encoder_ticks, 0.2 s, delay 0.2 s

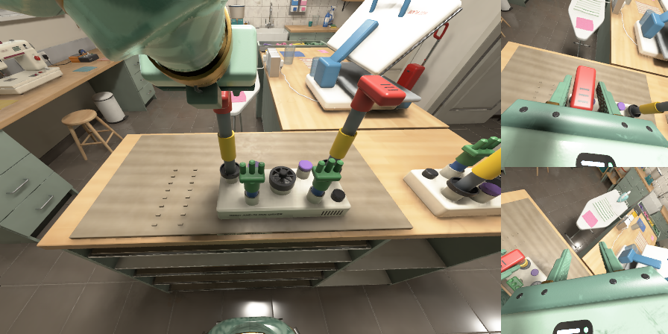R joints 131 19 -62 79 -142 116 132, 549 -60 512, 75 27 -61, 66 -43 62, 53. L joints 138 21 -88 124 -143 116 -117, 448 41 322, 81 0 -59, -1 -100 -1, 47. Torso joints 294. Base. Camera 165 -3 430, 69 -2 -72, -3 -100 0
3535,2267,1348,2951,437,3363,3547,53,3614,2291,1043,3462,419,3372,714,47,294,0,0,2048

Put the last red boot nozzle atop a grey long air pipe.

3536,2267,1348,2949,437,3363,3547,53,3679,2288,1095,3458,486,3416,687,47,293,0,0,2048
